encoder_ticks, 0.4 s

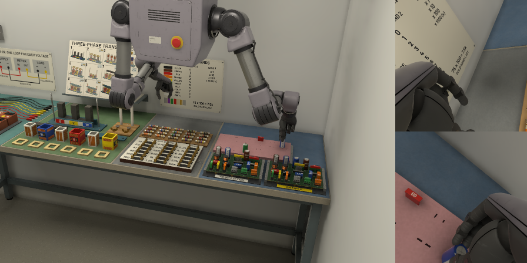R joints -11 27 98 28 -67 -3, 362 -416 42, -30 -3 -95, 95 11 -30, 15, tips 12 28 124, 21 56 123, 5 61 123, -12 43 55, -28 41 51. L joints -13 2 128 22 -83 -31, 371 218 157, 0 0 -100, -82 57 0, 22, tips 15 -21 124, 23 -72 125, 5 -44 74, -11 -40 66, -27 -38 59. Torso joints 607. Base. Camera -1352 -596 844, 85 31 -42, 35 -94 3
1926,2361,3162,2372,1284,2010,15,12,28,124,21,56,123,5,61,123,-12,43,55,-28,41,51,1895,2070,3500,2294,1109,1699,22,15,-21,124,23,-72,125,5,-44,74,-11,-40,66,-27,-38,59,607,0,0,2048

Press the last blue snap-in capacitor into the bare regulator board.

1915,2369,3171,2372,1287,2016,2,12,28,124,21,55,123,5,61,123,-12,43,55,-28,41,51,1893,2065,3500,2291,1109,1696,22,15,-20,124,22,-71,125,5,-44,73,-11,-40,66,-27,-38,59,608,0,0,2048
